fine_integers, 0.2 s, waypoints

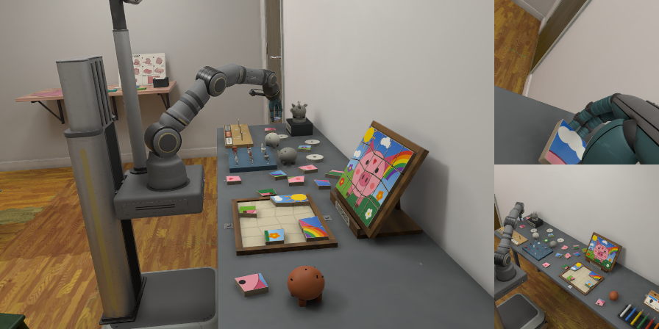R 503 413 45, -1 0 -100, 54 84 0, 42, tips 13 10 104, 20 65 105, 5 64 105. Base. Camera 258 -1244 420, 6 94 -33, 100 -8 -5
50283,41276,4481,-8812,-30040,5,4171,1297,1035,10426,2022,6484,10520,541,6447,10514,0,0,0

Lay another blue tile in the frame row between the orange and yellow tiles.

47720,41329,5205,-8815,-30030,18,2681,1305,2160,10267,1974,5915,10454,522,5782,10350,4,3,0
